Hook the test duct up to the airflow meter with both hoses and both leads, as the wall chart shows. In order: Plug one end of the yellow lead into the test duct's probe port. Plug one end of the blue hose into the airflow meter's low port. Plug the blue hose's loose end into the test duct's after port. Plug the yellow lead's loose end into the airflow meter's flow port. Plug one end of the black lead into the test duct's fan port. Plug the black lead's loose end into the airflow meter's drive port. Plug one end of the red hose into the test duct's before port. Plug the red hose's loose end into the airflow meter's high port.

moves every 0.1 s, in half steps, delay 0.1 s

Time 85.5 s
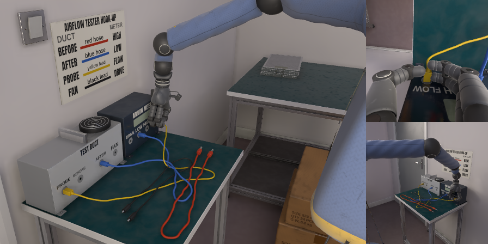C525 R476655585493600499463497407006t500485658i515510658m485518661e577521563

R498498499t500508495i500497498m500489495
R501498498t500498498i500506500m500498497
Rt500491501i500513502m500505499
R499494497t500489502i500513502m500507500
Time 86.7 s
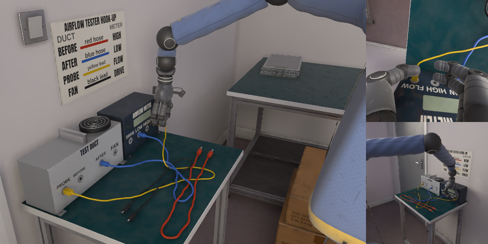C525 R479648576493600499472497404028t500474659i515525660m485524660e583512565

R482498400499464497500e462492482
R482496400498462499500e461486479
R482496400500462500500
R482498400500464500500
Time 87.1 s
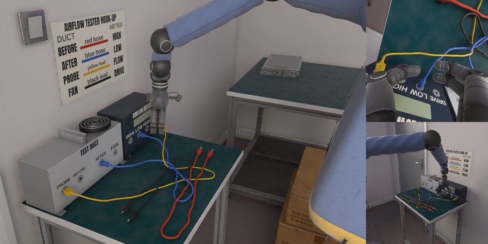C525 R476647552495600497503497400027t500474659i515525660m485524660e577508562

R481494402498464499500
R481498402498464499500
R482498400500464500500e451490467
R482496400500464500500
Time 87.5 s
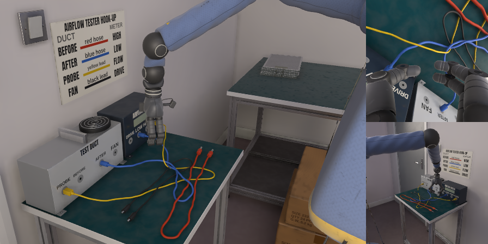C525 R472647531496600496530497405027t500474659i515525660m485524660e568507556

R482496400498464499500
R481498402497464501500
R481498402499464502500e450496460
R479498401500464500500e445492453
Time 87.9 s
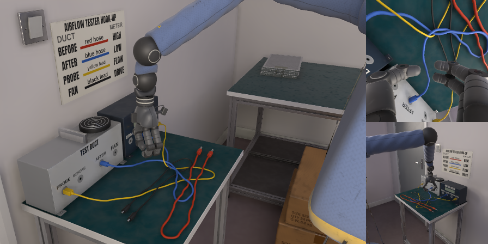C525 R468647512497600495552497415027t500474659i515525660m485524660e557505549

R480496399500462500500e444498450
R482496400500462500500e447498449
R481498402500464500500e445496444
R481498402498464499500e446498442
